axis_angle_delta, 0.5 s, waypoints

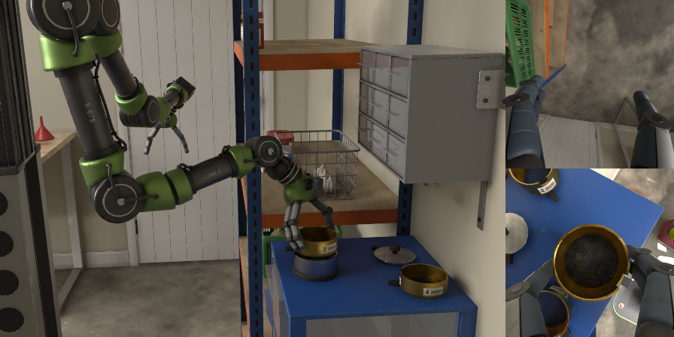R 586 -162 85, 23 -40 -89, -87 -50 0, 93, tips 0 -55 145, 12 55 147, -12 56 147. L 260 739 106, 0 0 -100, -100 0 0, 126, tips 0 75 145, 12 -74 147, -12 -74 147. Base. Camera 253 -1324 578, 15 95 -26, 99 -16 -2

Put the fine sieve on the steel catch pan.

right position: 0.0 0.0 -1.5; rotation: 0.55 0.84 -0.03 0.1; gripper: 7.8; thumb: 0.0 1.2 0.1; index: 0.0 -1.1 0.1; middle: 0.0 -1.1 0.1
left position: 0.0 0.0 0.0; rotation: 0.70 -0.71 -0.01 0.1
base: 0.0 0.0 0.0
